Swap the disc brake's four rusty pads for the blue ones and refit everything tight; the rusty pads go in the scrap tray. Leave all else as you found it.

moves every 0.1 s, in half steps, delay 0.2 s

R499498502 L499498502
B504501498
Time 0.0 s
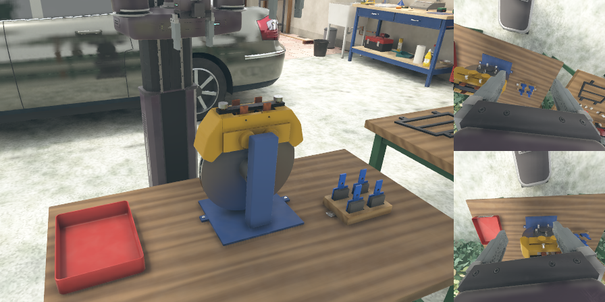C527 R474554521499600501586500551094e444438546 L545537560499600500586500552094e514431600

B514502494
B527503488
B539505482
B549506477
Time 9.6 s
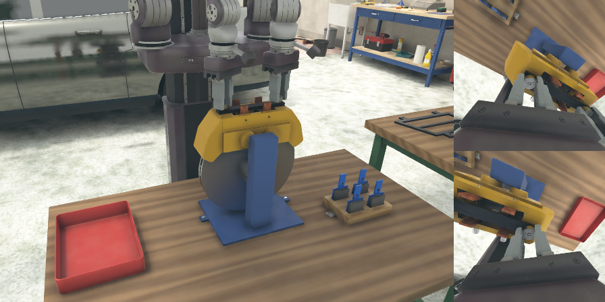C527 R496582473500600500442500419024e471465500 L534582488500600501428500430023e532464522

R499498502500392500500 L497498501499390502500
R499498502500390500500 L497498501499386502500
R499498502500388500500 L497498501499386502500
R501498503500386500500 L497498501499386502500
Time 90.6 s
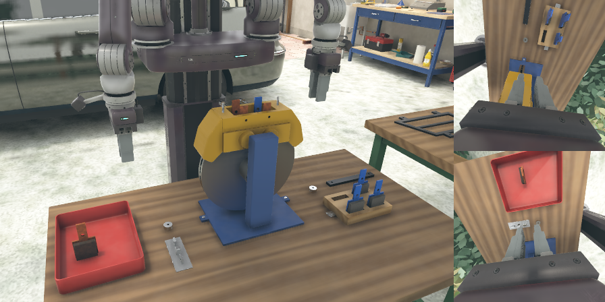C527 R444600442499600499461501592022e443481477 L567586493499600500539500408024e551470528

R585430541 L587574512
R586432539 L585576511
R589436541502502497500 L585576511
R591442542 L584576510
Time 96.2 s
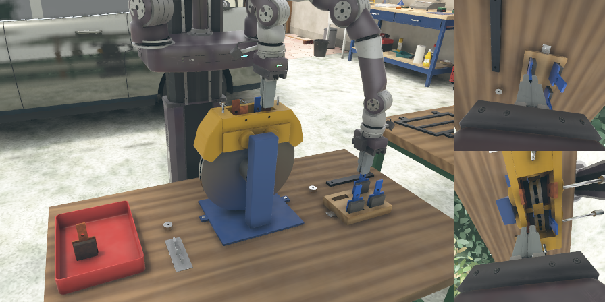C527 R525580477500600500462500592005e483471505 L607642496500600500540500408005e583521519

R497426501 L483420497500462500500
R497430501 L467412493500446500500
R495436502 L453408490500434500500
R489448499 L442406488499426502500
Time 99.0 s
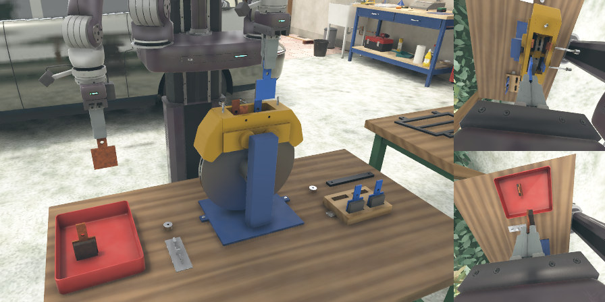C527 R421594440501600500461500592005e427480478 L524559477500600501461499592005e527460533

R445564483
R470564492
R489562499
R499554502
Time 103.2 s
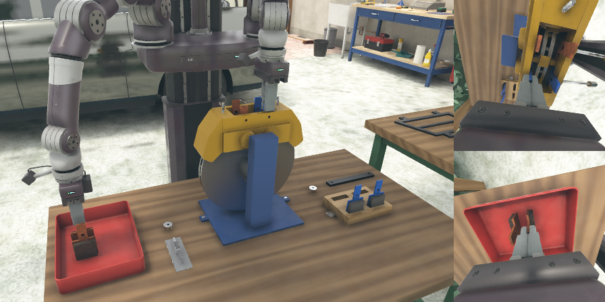C527 R406648435501600500461501592005e416528464 L526586478500600501461500592005e528472519

R502500501502500501517 L501502503499500502519
R503498502 L503500504
R503496504
R501492503 L501492503500500500500
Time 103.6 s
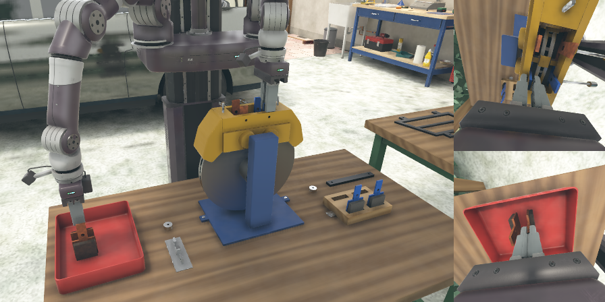C527 R406649435500600501461499592022e416528464 L526586478500600500461500592024e528472519

R500478504 L500478504
R501462503 L500464504
R501446503 L502456505
R503438504 L504456505500502500500
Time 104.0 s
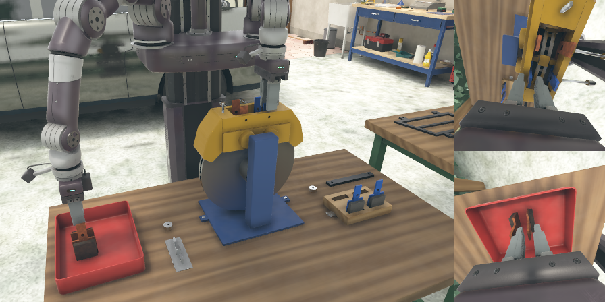C527 R406645435500600500461500592022e416524465 L526582478500600500461500592024e528470522

R508434507 L515468502500512500500
R517434510500500500500 L531482499500526500500
R538430519 L551492499500544500500
R559426530 L572498499500562500500
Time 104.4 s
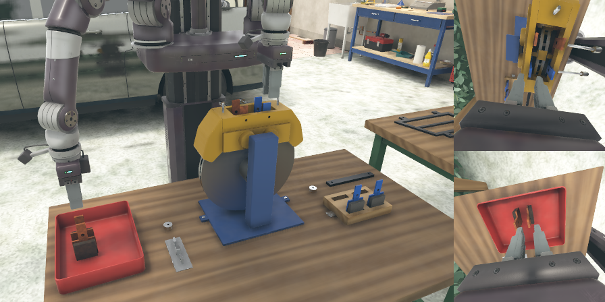C527 R408631436500600500461500592022e418511466 L529575478500600500470500595024e529466525

R574426539 L593500497500580500500
R582428541 L605504497501592498500
R582432541 L603514496499596497500
R581432540 L596526496499598497500
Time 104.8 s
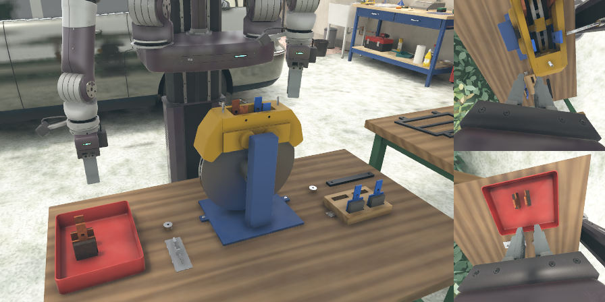C527 R422616443500600499461500592022e428494471 L547575476499600501525500597024e538468524

R580432542 L587538496499600497500
R581432543501502498500 L582548498499600497500
R584430542 L577560497499600497500
R582432541 L573570497499598497500
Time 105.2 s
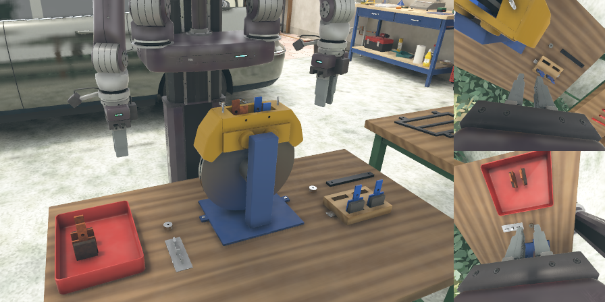C527 R439601451499600499461501592022e439480480 L566583475500600500583500555024e549475519

R582432541 L567578499499600497500
R581432543 L563582498499600497500
R583434544 L561586497499600497500
R586438543502500497500 L558588498499600497500
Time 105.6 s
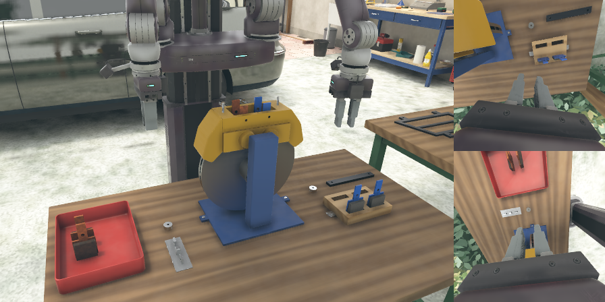C527 R456587459499600499462501592022e449468493 L580599474500600500599500485024e560488513

R589444545 L557590497499598497500
R591450546 L552588497498590499500
R596460549 L538584498498574499500
R599470548 L521576500499556497500
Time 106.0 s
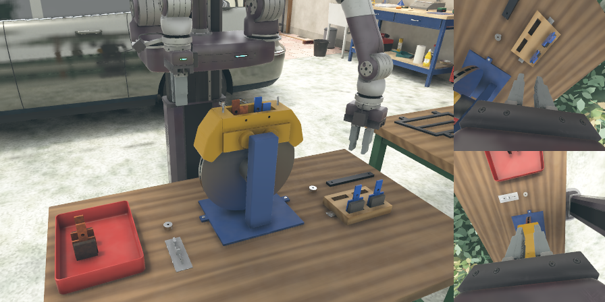C527 R477574469499600499462501592022e456460505 L594621473499600500560501420024e569506509

R599484548 L507562499497536496500
R596492549 L500552500499522497500
R583498544 L497540501498510499500
R566502534 L497528501
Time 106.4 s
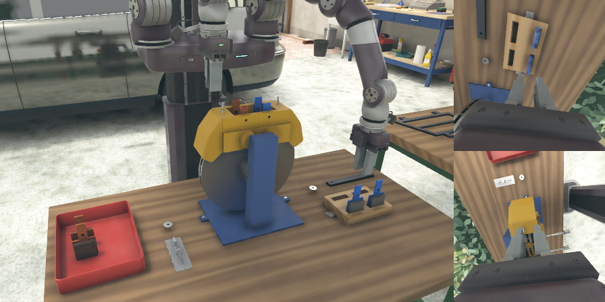C527 R495571478499600499462501592022e464460511 L596633473500600500540500408024e572519507

R542512523 L497514501
R519520511
R505526503
R499524502
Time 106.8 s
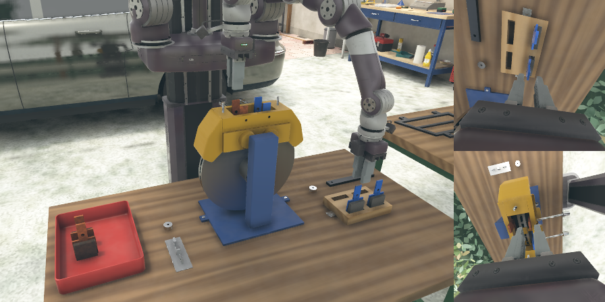C527 R505574483499600499462500592022e470462511 L596637473500600500539500408024e572523507

R497514501501500498500
R499504502
hold
hold
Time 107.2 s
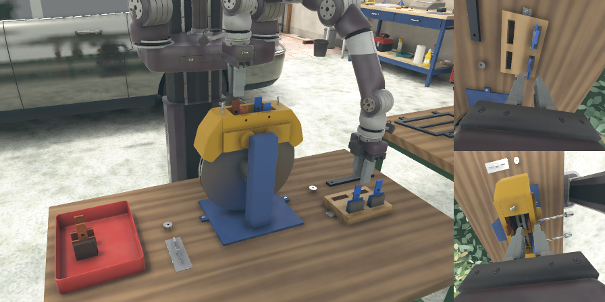C527 R505577483500600500462500592022e471464510 L596637472500600499539500408024e572523507

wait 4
L497498501
R496500500 L496498500
R494500499
L496496500
hold
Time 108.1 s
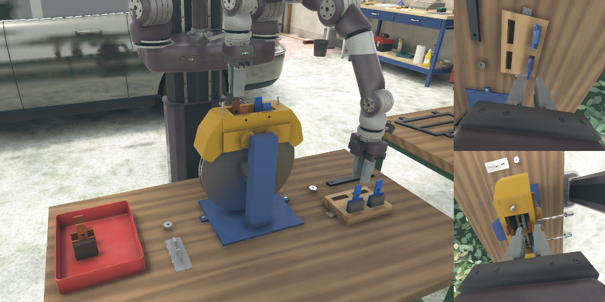C527 R505577483500600500462500592022e471464509 L595637472500600499539500408024e572523507

hold
R498516503 L499512502
R498532503500502500500 L498524503
R499538502 L498532503
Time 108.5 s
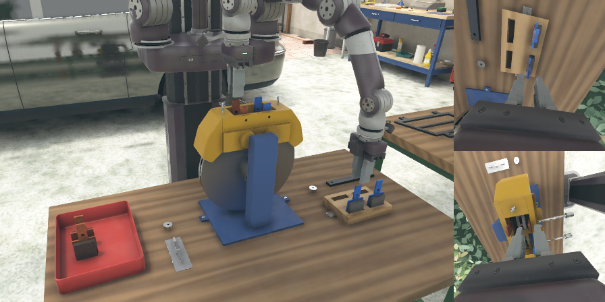C527 R504579483500600500462500592022e472464509 L595637472500600499539500408024e572524507

R499534502 L499534502
R496520503 L497532501
L497524501
L497512501
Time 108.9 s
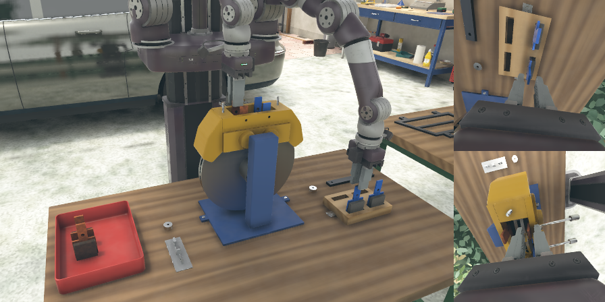C527 R505585483500600500462500593022e475468506 L595644473499600500539500408024e572531507

hold
hold
hold
R499500502500500500478 L499496502500500500476
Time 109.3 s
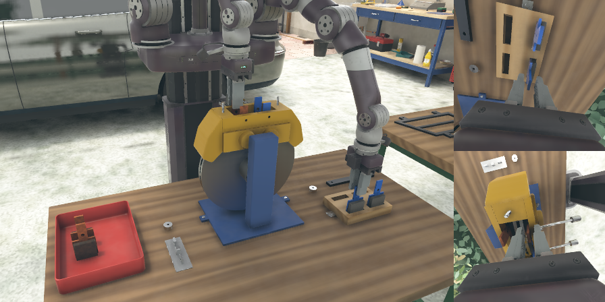C527 R504586483500600500462500593022e475468506 L595647473500600500539500408024e572533507

hold
R497498501
hold
hold
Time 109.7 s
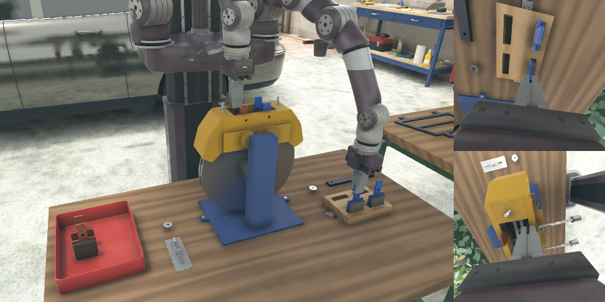C527 R504586483500600500462500593005e475468506 L595647473499600500539500408005e572533507

hold
R497488501 L498488499
R497470501 L498470499
R498450503 L497450501
R498436503 L497434501
R496432503 L492416502
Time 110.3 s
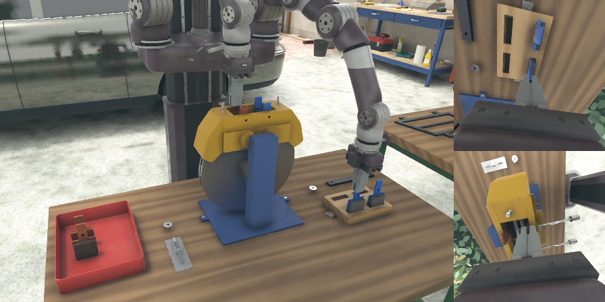C527 R504582483500600500462500593005e473465508 L595643472499600500539500408005e572527507

R495428502 L485402503
R497430501 L472396505
R497432501 L460392505
R496440500 L453392506
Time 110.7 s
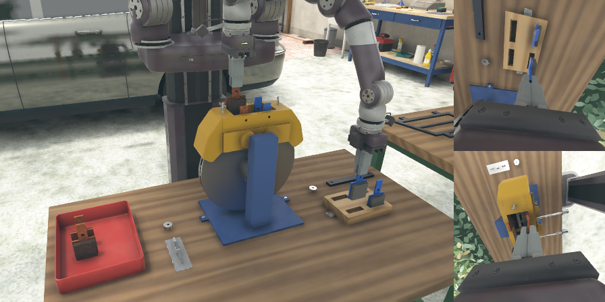C527 R504567483500600500462500593005e466458514 L593626473500600499539499408005e569509508

R490454497 L451390505
R476470489 L450392507
R458484477 L451394505
R438492463 L453394506
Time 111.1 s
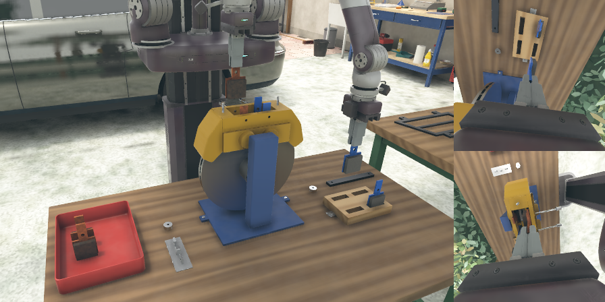C527 R503556482500600500462500593005e460455517 L584603474500600499539499408005e561489513

R417496451 L451392505
R407504446 L446394506
R405516445 L441398508
R408528447 L432406510
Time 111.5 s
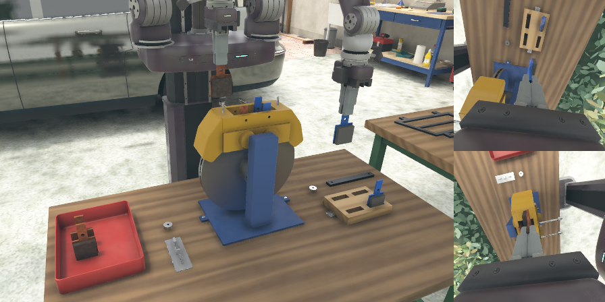C527 R490555474501600501462500593005e454454516 L574581475500600499539499408005e552473521

R412538448496498503500 L422416509
R415546450 L412428510
R417554451 L400440511
R419560452499500502500 L393456511
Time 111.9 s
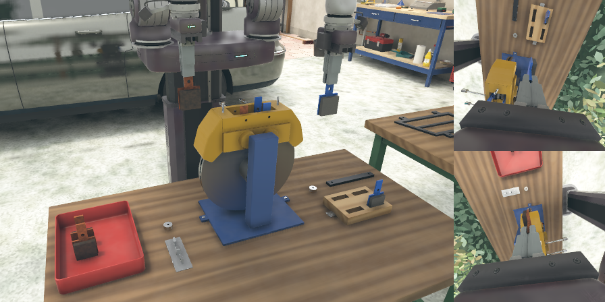C527 R471562462501600500462500592005e451457508 L560563476500600499539499408005e541462531

R422566454 L387472513
R424568455 L387484514
R428568457 L387492513
R428568457 L387496513
